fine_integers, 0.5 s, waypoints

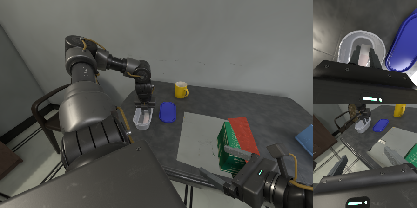R 344 161 179, -10 88 -47, 99 11 -1, 110. L 328 611 20, 11 18 -98, 84 -54 0, 27. Camera 93 76 545, 39 68 -62, 87 -49 0
34395,16061,17947,-14618,-16240,-8658,10981,32801,61069,2039,-26524,-14565,-2750,2735

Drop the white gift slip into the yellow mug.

34337,16043,17956,-14611,-16240,-8657,10981,32802,61088,1419,-26520,-14564,-2776,29
